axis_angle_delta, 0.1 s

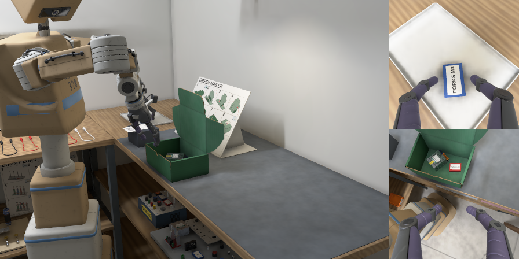R 348 -170 182, 25 29 -92, 60 -80 -9, 48, tips 0 -33 146, 0 32 146. L 363 663 28, 20 46 -87, 92 -40 0, 64, tips 0 41 146, 0 -40 147. Base. Camera 301 -1567 659, 14 94 -30, 99 -15 -2

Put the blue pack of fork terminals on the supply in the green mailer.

right position: 0.0 0.0 0.0; rotation: 0.89 0.46 -0.06 0.1; gripper: 4.9; thumb: 0.0 0.0 0.0; index: 0.0 0.0 0.0
left position: 0.0 -0.1 -0.9; rotation: 0.16 -0.69 -0.70 0.3; gripper: 6.5; thumb: 0.0 0.0 0.0; index: 0.0 -0.1 0.0
base: 0.0 0.0 0.0
